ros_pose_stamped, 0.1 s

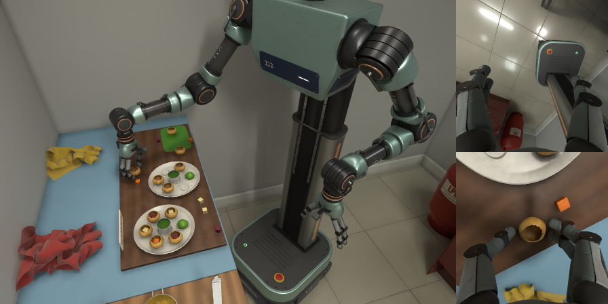R 521 -389 35, 0 0 -100, 84 55 0, 54, tips 0 -36 145, 12 35 146, -12 35 147. L 189 270 44, 0 0 -100, 0 -100 0, 126, tips 0 75 145, 12 -74 147, -12 -74 147. Base. Camera 816 551 859, -50 -60 -63, -77 64 -1
right_pose: {position: {x: 0.5206, y: -0.3887, z: 0.0350}, orientation: {x: 0.475, y: 0.880, z: 0.001, w: 0.000}}
right_gripper: {position: 0.0541}
right_thumb: {thumb_x: 0.0000, thumb_y: -0.0363, thumb_z: 0.1454}
right_index: {index_x: 0.0115, index_y: 0.0348, index_z: 0.1463}
right_middle: {middle_x: -0.0115, middle_y: 0.0350, middle_z: 0.1468}
left_pose: {position: {x: 0.1890, y: 0.2701, z: 0.0435}, orientation: {x: -1.000, y: 0.000, z: 0.001, w: 0.001}}
left_gripper: {position: 0.1261}
left_thumb: {thumb_x: 0.0000, thumb_y: 0.0751, thumb_z: 0.1454}
left_index: {index_x: 0.0115, index_y: -0.0741, index_z: 0.1465}
left_middle: {middle_x: -0.0115, middle_y: -0.0741, middle_z: 0.1465}
base: {forward: 0.0000, left: 0.0000, turn_left: 0.000}

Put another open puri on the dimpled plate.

right_pose: {position: {x: 0.5207, y: -0.3882, z: 0.0359}, orientation: {x: 0.475, y: 0.880, z: 0.001, w: 0.001}}
right_gripper: {position: 0.0435}
right_thumb: {thumb_x: 0.0000, thumb_y: -0.0283, thumb_z: 0.1454}
right_index: {index_x: 0.0115, index_y: 0.0269, index_z: 0.1463}
right_middle: {middle_x: -0.0115, middle_y: 0.0270, middle_z: 0.1468}
